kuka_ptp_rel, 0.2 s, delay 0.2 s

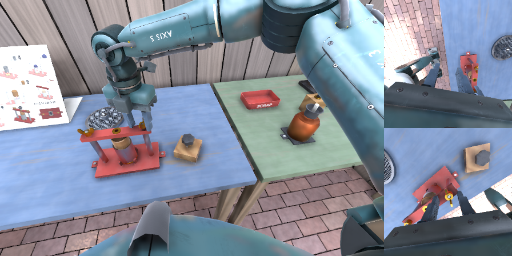R joints 114 -3 -114 74 -60 75 93, 463 67 1009, 0 -1 -100, -43 -90 1, 44. L joints 120 69 -86 116 -64 114 -57, 340 306 1157, -1 -1 -100, 94 -34 -1, 40. Torso joints 397. Base. Camera 110 -15 1327, 70 -13 -71, -18 -98 0

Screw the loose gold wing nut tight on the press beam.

R: PTP_REL {A1 -1.99, A2 -2.83, A3 1.39, A4 -7.28, A5 -0.44, A6 2.64, A7 -10.01}
